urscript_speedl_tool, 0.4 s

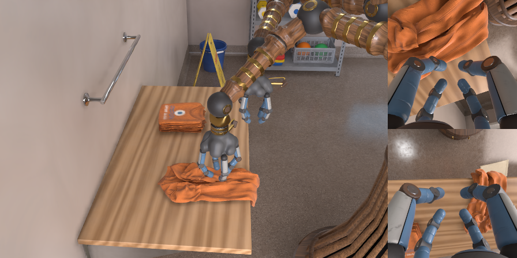R 219 884 1340, -1 99 -14, -76 -10 -64, 50, tips 0 -35 179, 35 0 179, 0 35 179, -35 0 179. L 63 944 1077, 0 100 0, 97 0 23, 40, tips 0 30 179, 29 0 179, 0 -30 179, -30 0 179. Base. Camera 1080, -2 57 82, 100 3 0

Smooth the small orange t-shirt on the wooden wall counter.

speedl(in_tool([0.000, 0.000, 0.000, 0.00, 0.00, 0.00]), a=5) # right
rq_move(190) # right
set_thumb([0.000, 0.000, 0.000]) # right
set_index([0.000, 0.000, 0.000]) # right
set_middle([0.000, 0.000, 0.000]) # right
set_ring([0.000, 0.000, 0.000]) # right
speedl(in_tool([-0.021, -0.071, -0.016, 0.01, 0.01, -0.62]), a=5) # left
rq_move(203) # left
set_thumb([0.000, 0.000, 0.000]) # left
set_index([0.000, 0.000, 0.000]) # left
set_middle([0.000, 0.000, 0.000]) # left
set_ring([0.000, 0.000, 0.000]) # left
set_base([0.000, 0.000, 0.000])
